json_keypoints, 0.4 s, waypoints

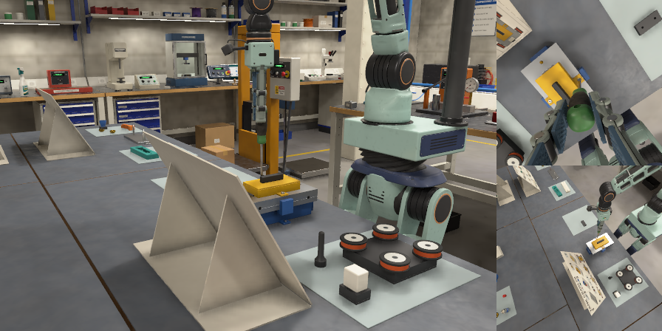R 416 -102 272, -1 0 -100, -38 -92 0, 31. Base. Camera 1078 878 442, -52 -81 -26, -84 54 0
{"arm": {"points": [416.6, -102.3, 391.8, 425.5, -78.3, 271.8, 406.1, -125.3, 271.8]}, "base": [0.0, 0.0, 0.000]}

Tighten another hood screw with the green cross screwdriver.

{"arm": {"points": [416.7, -95.8, 391.7, 411.3, -86.9, 271.7, 421.2, -104.2, 271.7]}}
